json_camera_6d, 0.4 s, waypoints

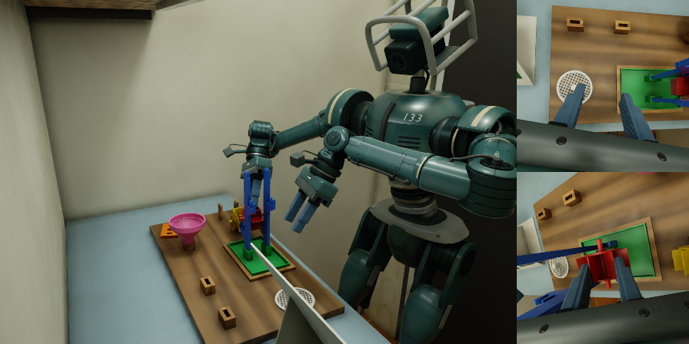R -20 86 1062, -13 97 -22, -39 15 91, 31. L 82 114 887, -48 86 17, -24 -32 92, 46. Base. Camera 588, 0 -95 -32
{"right": {"position": [-0.020, 0.086, 1.062], "rotation": [-0.911, -0.207, -0.356, -0.389, 0.150, 0.909], "gripper": 0.031}, "left": {"position": [0.082, 0.114, 0.887], "rotation": [-0.841, -0.401, -0.362, -0.242, -0.319, 0.916], "gripper": 0.046}, "base": [0.000, 0.000, 0.000]}

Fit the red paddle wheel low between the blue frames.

{"right": {"position": [-0.020, 0.111, 1.070], "rotation": [-0.910, -0.210, -0.357, -0.390, 0.145, 0.909], "gripper": 0.027}, "left": {"position": [0.082, 0.113, 0.887], "rotation": [-0.839, -0.399, -0.371, -0.254, -0.317, 0.914], "gripper": 0.046}, "base": [0.000, 0.000, 0.000]}
